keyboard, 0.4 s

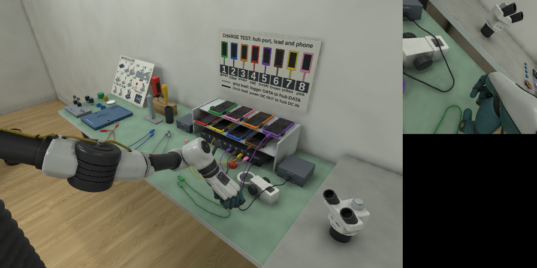R 67 636 571, 0 100 0, 85 0 -52, 13, tips 18 27 106, 17 67 108, 7 44 74, -10 40 66, -22 40 59. Base. Camera 1442, -2 52 85, 100 4 0

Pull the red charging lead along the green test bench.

> a1 r2
